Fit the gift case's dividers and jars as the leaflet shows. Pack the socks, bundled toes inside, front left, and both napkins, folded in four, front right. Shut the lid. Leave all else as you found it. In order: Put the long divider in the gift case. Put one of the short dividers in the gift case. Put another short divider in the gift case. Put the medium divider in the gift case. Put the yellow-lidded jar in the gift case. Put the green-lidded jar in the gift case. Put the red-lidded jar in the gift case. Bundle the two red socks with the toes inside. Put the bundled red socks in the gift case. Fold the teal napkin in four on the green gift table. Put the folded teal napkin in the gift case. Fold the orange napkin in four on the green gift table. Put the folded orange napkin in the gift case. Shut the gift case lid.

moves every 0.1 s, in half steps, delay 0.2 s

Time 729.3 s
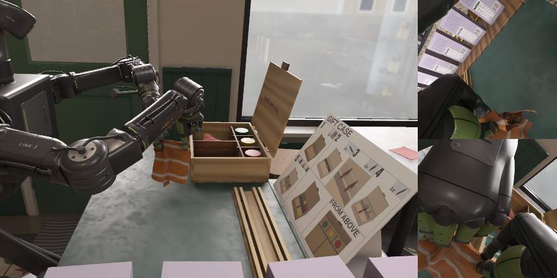C523 R487595470503600506496494600000t514537625i517551625m506545563r490543556l478542551e444574389 L467597468528596499484505599000t514461625i516447626m507455563r489457556l478459551e426558563

hold
B502500500
B510500500
B522500500
B534500501
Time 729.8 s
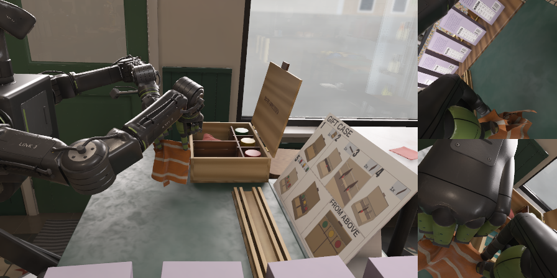C523 R487595470504600506496494600000t514537625i517551625m506545563r490543556l478542551e445574389 L467597468528596499484505599000t514461625i516447626m507455563r489457556l478459551e427558563

L507502500 B543500501
B548500501
B549500501
B545500501
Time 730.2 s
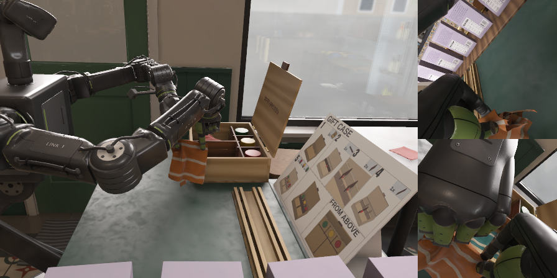C523 R500595472504600506496494600000t514537625i517551625m506545563r490543556l478542551e458574390 L480597469528596499483505598000t514461625i516447626m507455563r489457556l478459551e440559564

B538500501
B528500501
B516500500
hold
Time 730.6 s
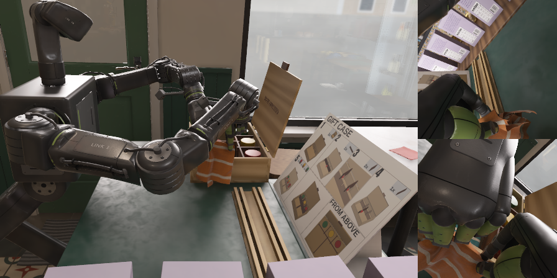C523 R523596474503600506496494600000t514537625i517551625m506545563r490543556l478542551e478574392 L503597471528596499483505598000t514461625i516447626m507455563r489457556l478459551e460558566

hold
hold
hold
hold
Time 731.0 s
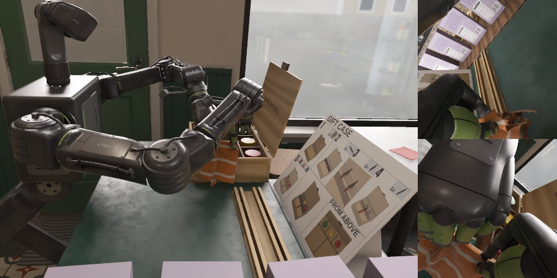C523 R524595474503600506496494600000t514537625i517551625m506545563r490543556l478542551e482574392 L504596471528596499483505598000t514461625i516447626m507455563r489457556l478459551e463558566

hold
hold
hold
hold
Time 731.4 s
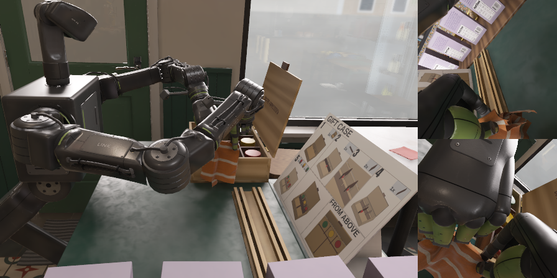C523 R525596474503600506496494600000t514537625i517551625m506545563r490543556l478542551e482574392 L505597471528596499483505598000t514461625i516447626m507455563r489457556l478459551e464558566

hold
hold
hold
hold
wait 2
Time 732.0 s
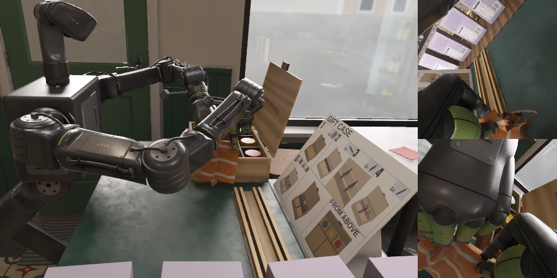C523 R524595474503600506496494600000t514537625i517551625m506545563r490543556l478542551e482574392 L505597471528596499483505598000t514461625i516447626m507455563r489457556l478459551e464558566

hold
R498500503 L498500503
R498504506 L497504508
R498508511 L496508514
R496510517 L495510518
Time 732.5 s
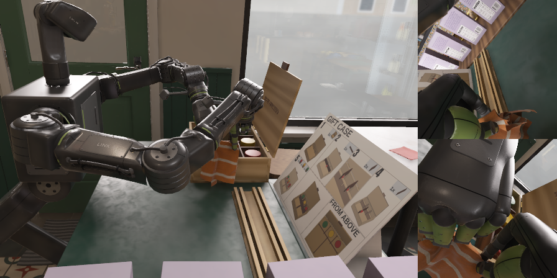C523 R524596474503600506496494600000t514537625i517551625m506545563r490543556l478542551e482574393 L505597472528596499483505598000t514461625i516447626m507455563r489457556l478459551e463558566

R496512521 L495512523
R495514523 L495514526
R496512524 L496512528
R497510527 L496510528
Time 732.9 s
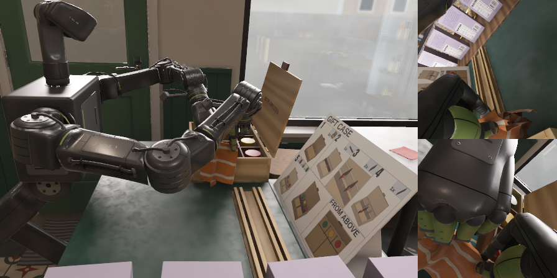C523 R524599478503600506496494600000t514537625i517551625m506545563r490543556l478542551e483575395 L504600476528596499483506598000t514461625i516447626m507455563r489457556l478459551e461560570

R497510527 L496508528
R497510527 L496508528
R496508528 L496510528
R496508528 L494510527
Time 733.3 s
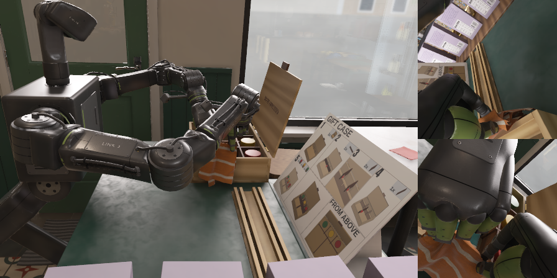C523 R524601484503600506496495600000t514537625i517551625m506545563r490543556l478542551e484577399 L504603483528596499483506598000t514461625i516447626m507455563r489457556l478459551e458563575

R496510528 L494508527
R496510528 L495508526
R494510527 L497510527
R496510524 L497512527
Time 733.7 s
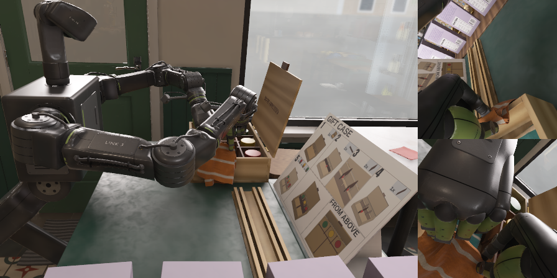C523 R523604491503600506496495600000t514537625i517551625m506545563r490543556l478542551e485578404 L503605489528596499483506598000t514461625i516447626m507455563r489457556l478459551e454565579

R497512527 L495512526e483504515
R497514527 L495512526e483504515
R495514526 L495512526e480506516
R497514522e501504520 L495514526
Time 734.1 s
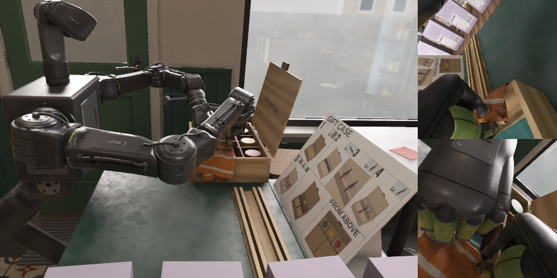C523 R522607497503600506496495600000t514537625i517551625m506545563r490543556l478542551e485579409 L503608495528596499483506598000t514461625i516447626m507455563r489457556l478459551e450567584

R496516521 L496514524
R497510522 L496512521
R496522521 L496522521
R497518519 L497518519
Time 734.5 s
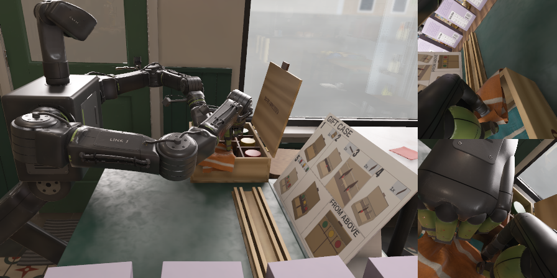C523 R522610503503600506496495600000t514537625i517551625m506545563r490543556l478542551e485579413 L502612501528596499483506598000t514461625i516447626m507455563r489457556l478459551e446568587

R498516518 L495518518
R497514515 L496516514
R498512511 L498512511
R498508506 L498506506
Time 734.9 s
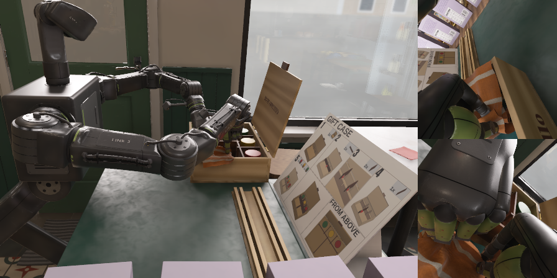C523 R522615508503600506496495600000t514537625i517551625m506545563r490543556l478542551e485581417 L502616506528596499483506598000t514461625i516447626m507455563r489457556l478459551e442571590

hold
hold
hold
L497498498
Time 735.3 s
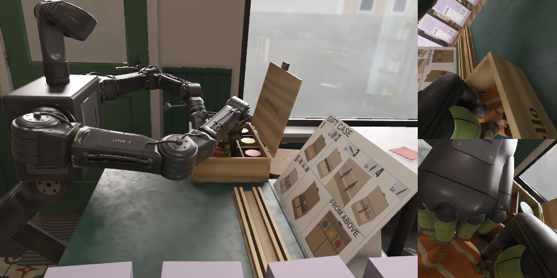C523 R522617509503600506496494600000t514537625i517551625m506545563r490543556l478542551e485582419 L502618507528596499483506598000t514461625i516447626m507455563r489457556l478459551e441572591

hold
R498498496
hold
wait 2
L498498499
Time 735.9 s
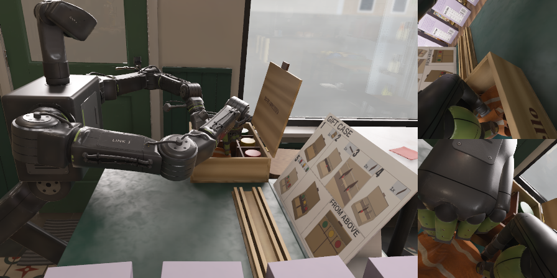C523 R522617509503600506496494600000t514537625i517551625m506545563r490543556l478542551e485582419 L502618507528596499483506598000t514461625i516447626m507455563r489457556l478459551e441572591

R498500499
R499502502 L498502503
R499504504 L497504505
R498506506 L498506506
R497508505 L498506506
R498508503 L497508505
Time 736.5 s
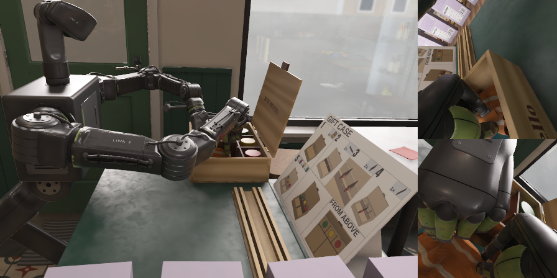C523 R522618510503600506496494600000t514537625i517551625m506545563r490543556l478542551e485583419 L502619508528596499483506598000t514461625i516447626m507455563r489457556l478459551e440572591

R499506504 L498508503
R498506506 L498506503
R498506506 L498506506
R498506503 L498506506
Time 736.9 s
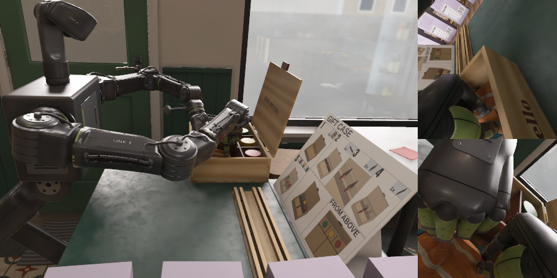C523 R522620511503600506496494600000t514537625i517551625m506545563r490543556l478542551e484584421 L502621510528596499483506598000t514461625i516447626m507455563r489457556l478459551e439573592

R498508503 L498506503
R498508503 L499508502
R499508502 L498508503
R499508502 L498508503
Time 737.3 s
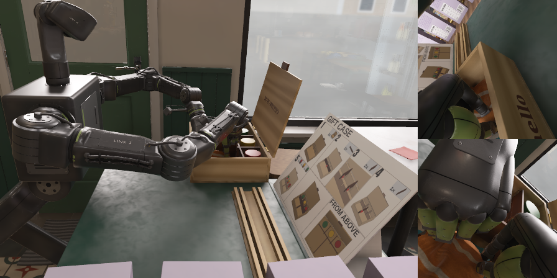C523 R521622513503600506496494600000t514537625i517551625m506545563r490543556l478542551e484585422 L502623511528596499483506598000t514461625i516447626m507455563r489457556l478459551e438574592

R498508503 L498508503
R499508504 L498508503
R499508504 L498506503
R499506502 L499506502
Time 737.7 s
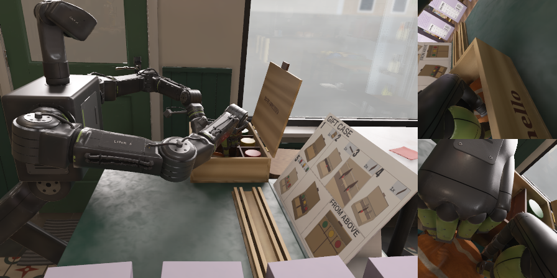C523 R522624514503600506496494600000t514537625i517551625m506545563r490543556l478542551e484586423 L502626512528596499483506598000t514461625i516447626m507455563r489457556l478459551e437575593

L498504499
R499500497
L497498498
hold
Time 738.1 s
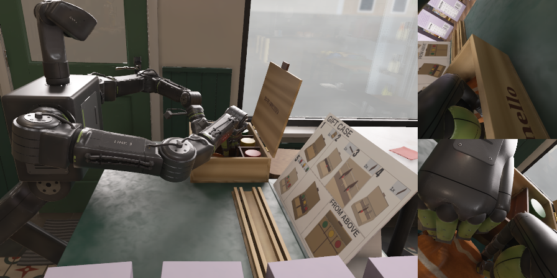C523 R522626514503600506496494600000t514537625i517551625m506545563r490543556l478542551e484587424 L502627513528596499483506598000t514461625i516447626m507455563r489457556l478459551e437576593

hold
hold
hold
hold
L498498496
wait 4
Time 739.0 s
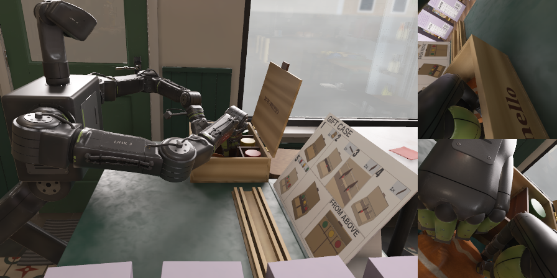C523 R522626514503600506496494600000t514537625i517551625m506545563r490543556l478542551e484587424 L502627513528596499483506598000t514461625i516447626m507455563r489457556l478459551e437576593

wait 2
Rt503521493i503483493m500500501 Lt503480493i504520492m500500501
Rt502512496i501492497m500499504r500500503l500499501 Lt502489496i502510496m500501504r500502502l500500501
Rt501500498i499506499m500500507r500499504l500499504 Lt501501498i500497499m500502508r500502507l501502506
Rt501493499i498513501m500499509r500498508l501498505 Lt501507499i499490500m500500507l501502505
Rt501492499i498512499m500499508r500499504 Lt501509499i499489499m500500506r500501504
Ri499508500m500499504l500499503 Lt500507500i499492500m500500504r500500502l500500502
Rt500498500i500502499r500500502l500499504 Lt500502500i500497500m500500502r500500502
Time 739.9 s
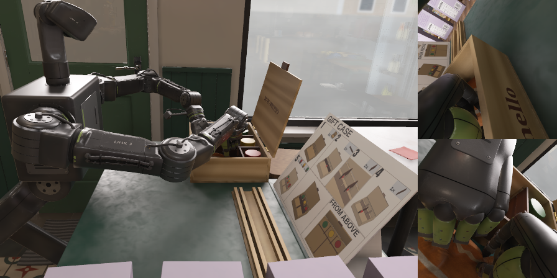C523 R522626514503600506496494600000t515536624i516557625m507544570r490541561l478540555e484587424 L502627513528596499483506598000t515463624i516444625m507457570r490459562l478460556e437576593

Rr500499503 Lm500500501r500500502l500500502
Rt500503500i500498500 Li500501500r500500502
Rt501509498i501493498m500500498r500500499l501501499 Ll501500501
Rt501514496i502488496m500500497r500500497l501500497 Lr500501501l501500501
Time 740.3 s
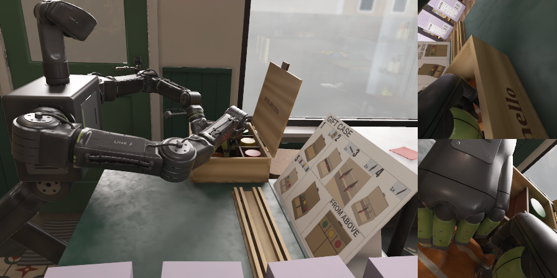C523 R522626514503600506496494600008t515531624i515563625m507543574r490540565l478539559e484587424 L502627513528596499483506598008t515469624i516437625m507457574r490459564l478461558e437576593

Rt501512496i502489496m500500497l501500497
Rt500502499i500498500m500500497r500500497l501500497
Rt500496502i499504502m500500497r500500497
Rm500500497l500500498
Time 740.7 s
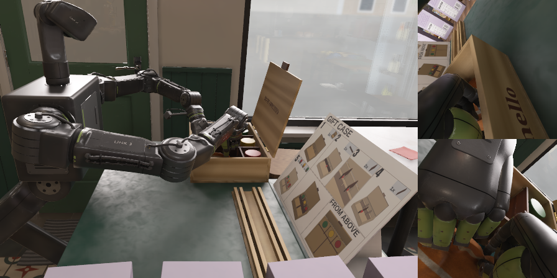C523 R522626514503600506496494600000t516540622i517555622m507543571r490540562l479539557e484587424 L502627513528596499483506598007t515469624i516437625m507457574r490460566l479461559e437576593

Rt500498501i500502501r500501499l500501499
Rt499494501i499505501m499500505r500500505l500500504
hold
Rm500500505l500499504 L498496499
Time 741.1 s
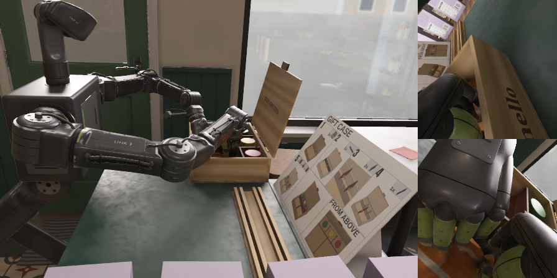C523 R522626514503600506496494600000t515536624i516559624m507543568r490540560l479540555e484587424 L502627513528596499483506598007t515469624i516437625m507457574r490460566l479461559e437576593

R497494501t500498500r500500502l500500503 L497494501
R497490505 L498488503
R495482508l500500501 L496482507
R496476509l500500499 L496478509
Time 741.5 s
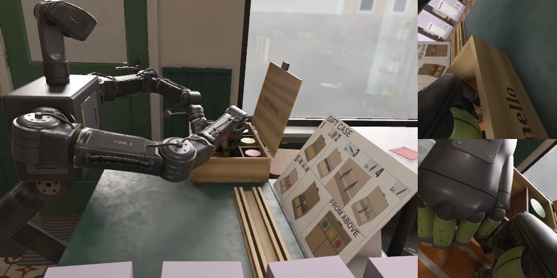C523 R522625515503600506496494600007t515531624i515563625m506543574r490540566l479539560e484587424 L502627513528596499483506598007t515469624i516437625m507457574r490460566l479461559e437576593

R495472511 L495474511
R495472511e501478513 L495472511
R497472508e503466509 L497470508
R497470505e505462508 L498470503
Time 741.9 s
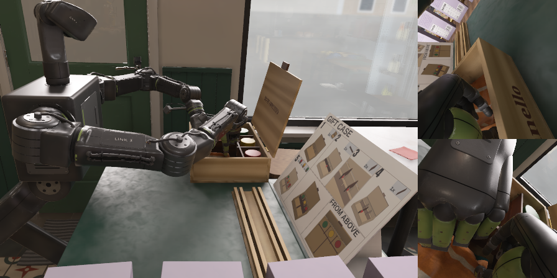C523 R521620517503600506496494600007t515531624i515563625m507543574r490540566l478539560e484584427 L501622516528596499483506598007t515469624i516437625m507457574r490460566l479461559e435574594

R498468503e503464507 L499468502
R497468501e503466507 L497468501
R497468501e501466503 L499468502
R498470499e501470503 L498470503
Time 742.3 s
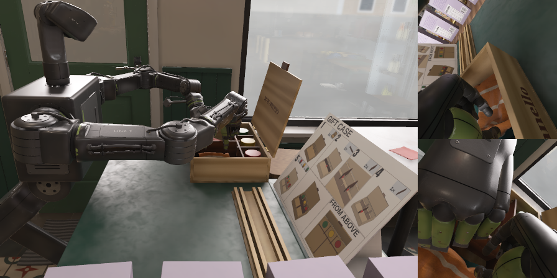C523 R521615519503600505496495600007t515531624i515563625m507543574r490540566l478539560e484577428 L501616517528596499483506598007t515469624i516437625m507457574r490460566l479461559e434573595

R499470494e499478502 L497470505e499490502
R499470490 L496472507501498503500e497492501
R499472487 L493474507499496504500
R500470486 L493470507499496504500
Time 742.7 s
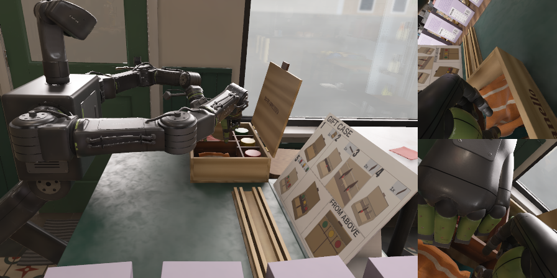C523 R521609519504600506496495600007t515531624i515563625m507543574r490540566l478539560e485570428 L501610518528596499483506598007t515469624i516437625m507457574r490460566l479461559e433570595

R502472482 L493472510499496504500
R501474479 L493474510499494504500
R501476479 L493476510499494504500
R500480481 L492480509499494504500
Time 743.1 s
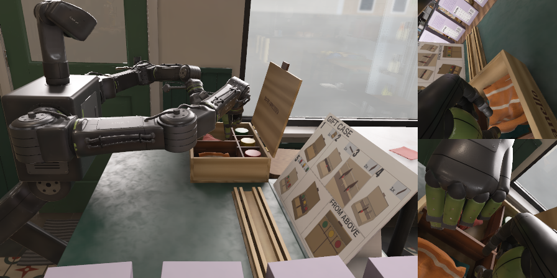C523 R521603516504600506496495600007t515531624i515563625m507543574r490540566l478539560e485567426 L500604520525597500480506598007t515469624i516437625m507457574r490460566l479461559e432568595

R500486486 L494484506
R498490492 L495490504499498502500
hold
hold
